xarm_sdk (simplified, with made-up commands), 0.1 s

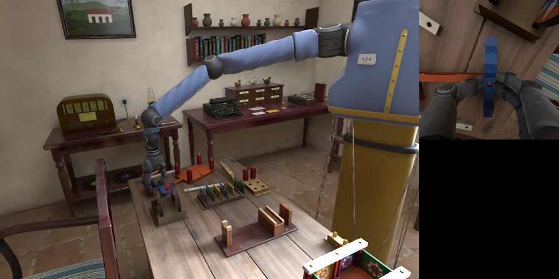R 789 -740 37, 4 -1 -100, 100 -2 4, 15, tips 0 -19 176, 15 18 178, -15 18 177. Base. Camera 1353 223 676, -66 -67 -34, -70 71 -4
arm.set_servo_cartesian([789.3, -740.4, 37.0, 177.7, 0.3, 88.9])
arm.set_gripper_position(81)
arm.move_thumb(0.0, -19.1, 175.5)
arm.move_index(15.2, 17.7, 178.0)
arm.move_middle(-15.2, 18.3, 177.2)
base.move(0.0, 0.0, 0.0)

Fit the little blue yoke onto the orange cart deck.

arm.set_servo_cartesian([788.2, -739.8, 30.4, 177.8, 0.3, 88.9])
arm.set_gripper_position(3)
arm.move_thumb(0.0, 3.5, 165.7)
arm.move_index(15.2, -2.2, 170.1)
arm.move_middle(-15.2, -0.4, 169.7)
